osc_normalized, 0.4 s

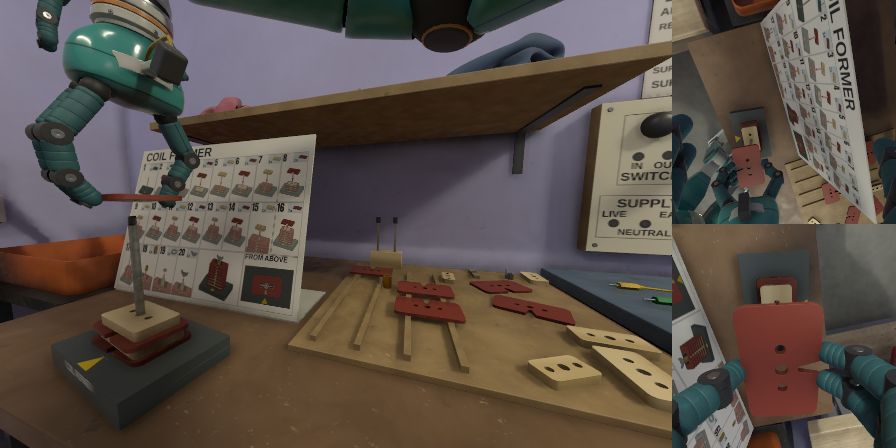R 434 198 192, 2 14 -99, -87 50 5, 50, tips 0 -36 145, 12 31 146, -12 31 146. L 562 292 400, 14 -5 -99, 75 -64 14, 126, tips 0 75 145, 12 -74 147, -12 -74 147. Base. Head -3 6. Camera 183 -5 181, 99 -6 -10, -6 -100 0

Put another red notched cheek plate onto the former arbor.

[-0.004, 0.007, -0.116, 0.019, -0.002, 0.010, 0.44, 0.000, 0.000, 0.000, 0.000, 0.000, 0.000, 0.000, 0.000, 0.000, 0.000, 0.000, 0.000, 0.000, 0.000, 0.000, -1.00, 0.000, 0.000, 0.000, 0.000, 0.000, 0.000, 0.000, 0.000, 0.000, 0.000, 0.000, 0.000, 0.000, 0.000]
